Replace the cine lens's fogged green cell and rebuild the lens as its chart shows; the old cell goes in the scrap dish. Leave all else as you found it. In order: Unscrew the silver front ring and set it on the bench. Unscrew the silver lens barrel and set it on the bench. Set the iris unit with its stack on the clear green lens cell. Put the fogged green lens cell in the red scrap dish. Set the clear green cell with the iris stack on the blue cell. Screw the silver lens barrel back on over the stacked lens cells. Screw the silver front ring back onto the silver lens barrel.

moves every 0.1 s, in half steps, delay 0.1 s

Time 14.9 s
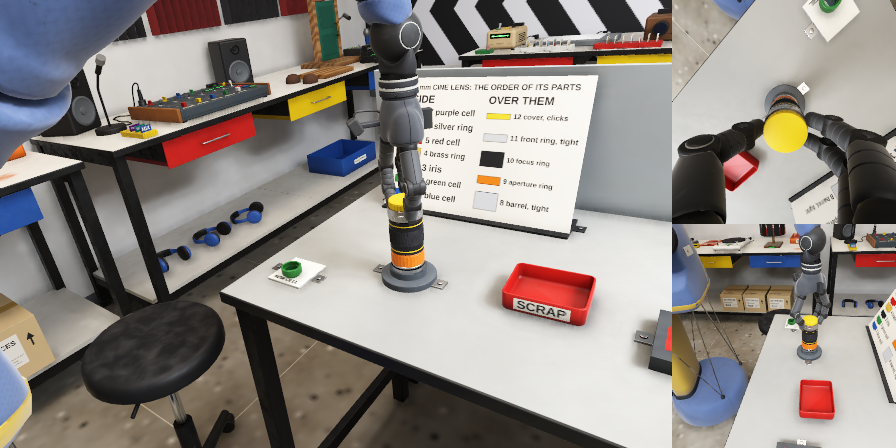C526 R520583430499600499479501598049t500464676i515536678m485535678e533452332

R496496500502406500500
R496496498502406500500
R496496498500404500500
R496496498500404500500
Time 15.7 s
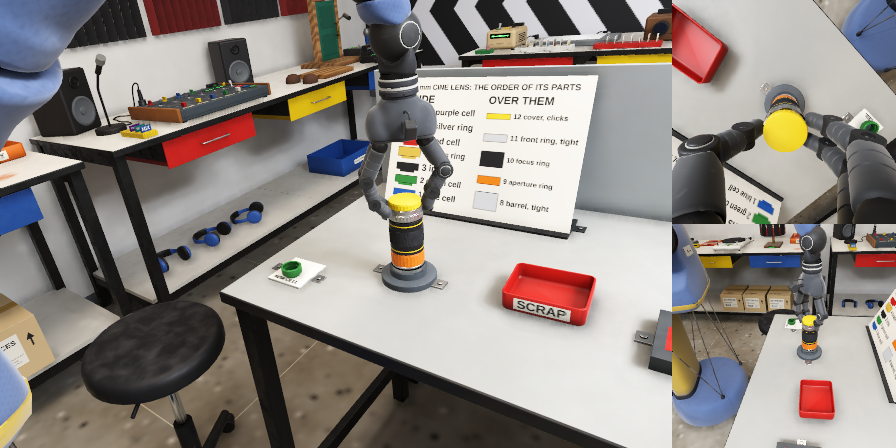C526 R521583431500600499400500491049t500464676i515535678m485535678e527441336

R496498498500404502500
R494496498500404500500
R494496498500406500500
R496498498500406500500
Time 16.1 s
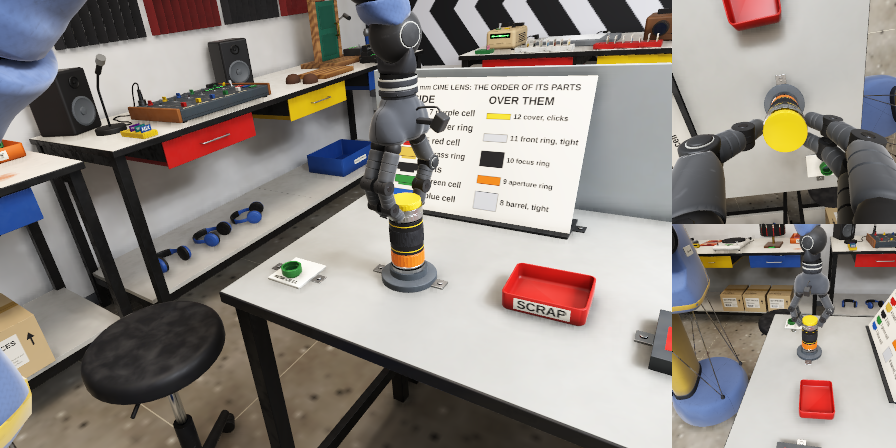C526 R520583431500600499431499427049t500464676i515535678m485535678e524437338

R496498496500404500500
R496496496500402500500
R496498498500402502500
R496498498500400502500
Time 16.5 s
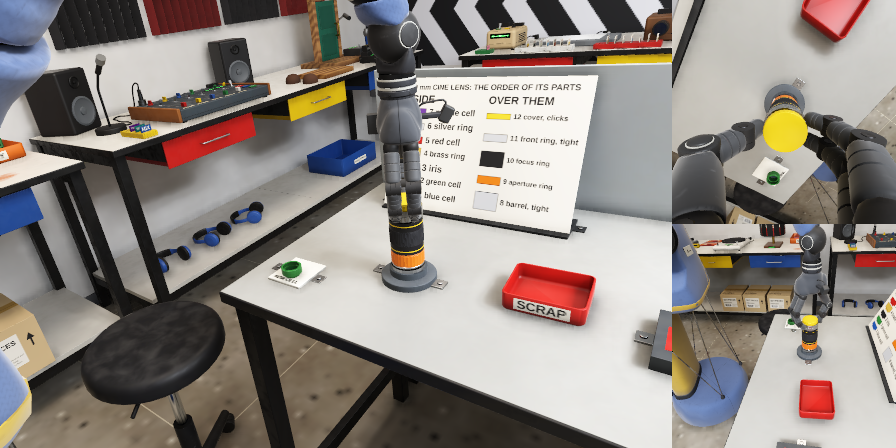C526 R520583431500600499498499400049t500464676i515535678m485535678e519432341

R496498498500400500500
R496498498500400500500
R496498498500402500500
R496498498502402500500
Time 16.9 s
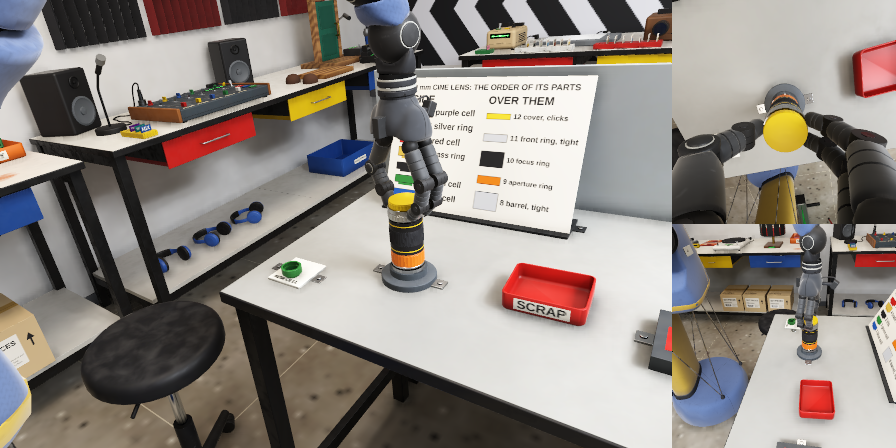C526 R520583431499600499567500426049t500464676i515536678m485535678e514426344

R496498498502400500500
R496498498500402500500
R496498498500430500500
R496498498500470500500
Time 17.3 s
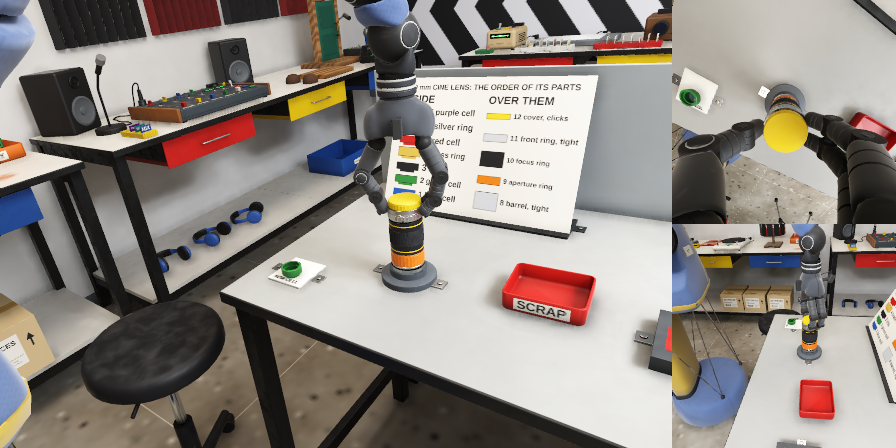C526 R520583431500600499599500489049t500464676i515536678m485535678e508421349

hold
hold
R498498500500498500500t500513497i500490498m500490498
R498496500500494500500t500503500i500497500m500498500e516514495
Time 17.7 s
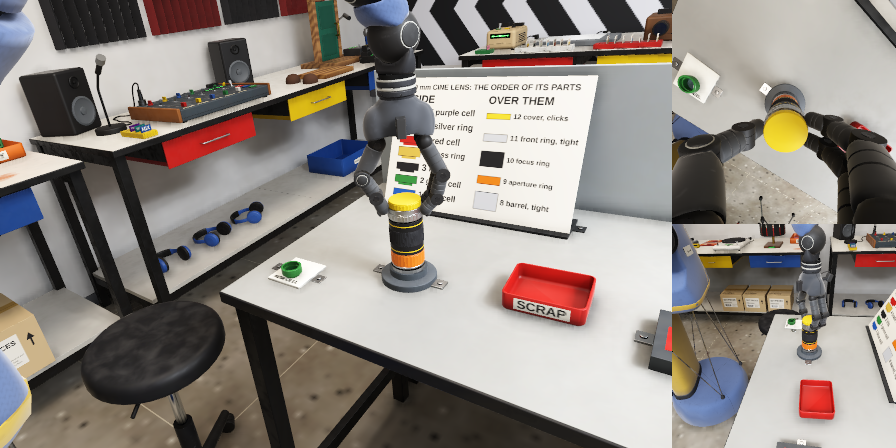C526 R520583431500600499600500496049t500464676i515536678m485535678e507420349

Rt500499500i500501500m500501500
Rt500498500i500502500m500502500
R498498500500506500500t500497500i500503500m500503500e516516493
R498498500500518500500t500497500i500504500m500504500e525524487
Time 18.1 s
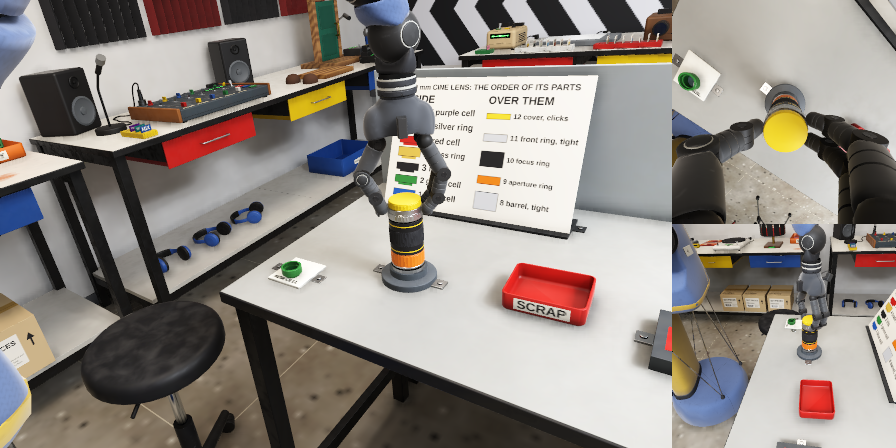C526 R520583431499600499600500498054t500462677i515538678m485538678e508421348

R498496500500550500500t500497500i500503500
R498496498500580500500i500501500
R498496500500592498500t500498500
R498496500500596498500
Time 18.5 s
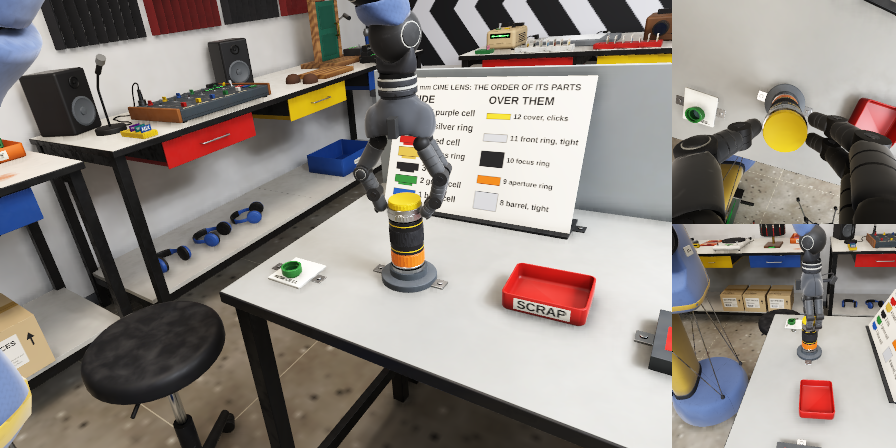C526 R520583431499600499590501455060t500459677i515541678m485541678e513425344

R498496500500596500500
R498498498500596500500
R498498500500596500500
R498498500498594500500
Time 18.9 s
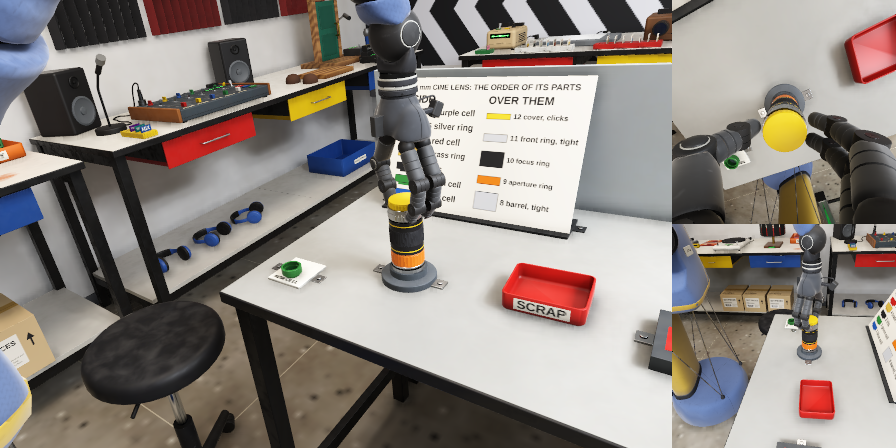C526 R520583431499600500537500407061t500458676i515541678m485541678e518431341

R498498498498594500500
R498498498500596498500
R498496498500596498500
R498496498500596500500
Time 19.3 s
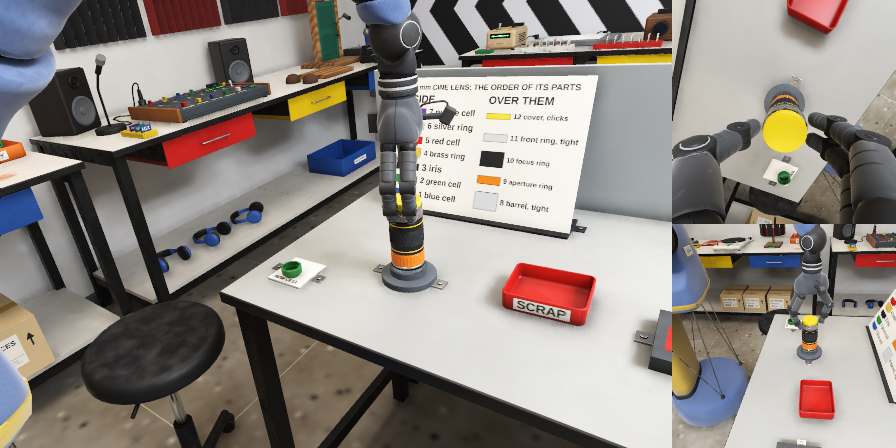C526 R520583431500600500465499406061t500458676i515541678m485541678e523436338

R498496500500594500500
R498498498498594500500
R498496498498596500500
R498498498500596500500
